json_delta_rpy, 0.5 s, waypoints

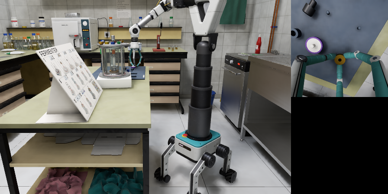R 99 -635 842, 0 0 -100, -71 -70 -1, 22, tips 0 -16 198, 16 9 199, -15 9 199. Base. Camera 1223 870 1157, -61 -74 -30, -77 64 0

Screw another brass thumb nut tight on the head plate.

{"arm": {"position": {"x": 3.5, "y": 3.1, "z": 10.7}, "rotation": {"roll": 0.0, "pitch": 0.5, "yaw": 1.5}, "grip": 0.04, "thumb": {"thumb_x": 0.0, "thumb_y": 10.2, "thumb_z": -3.1}, "index": {"index_x": -14.2, "index_y": -8.1, "index_z": -5.1}, "middle": {"middle_x": 14.0, "middle_y": -9.0, "middle_z": -5.0}}}
